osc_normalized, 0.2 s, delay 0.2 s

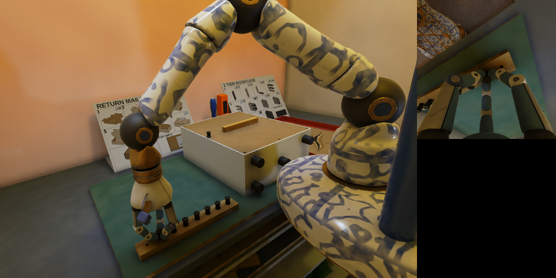R 298 427 47, 0 -1 -100, 88 47 0, 7, tips 0 -11 146, 10 6 146, -9 6 146. Base. Camera -130 567 434, 76 -54 -35, -60 -80 -7

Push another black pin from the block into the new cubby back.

[0.000, 0.001, 0.042, 0.000, 0.000, 0.000, 0.85, 0.000, 0.000, 0.000, 0.000, 0.000, 0.000, 0.000, 0.000, -0.007, 0.000, 0.000, 0.000]
